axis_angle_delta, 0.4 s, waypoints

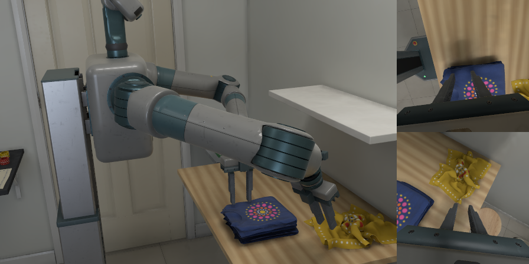R 599 -303 110, 40 14 -90, 37 -93 2, 33. L 429 -25 84, 0 0 -100, 100 1 0, 49. Base. Camera -21 -1296 764, 23 93 -30, 97 -25 -5

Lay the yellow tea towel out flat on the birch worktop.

right position: 0.0 0.0 0.0
left position: 2.8 0.6 3.6; rotation: 0.07 -0.40 -0.91 13.3; gripper: 4.6
base: 0.0 0.0 0.0
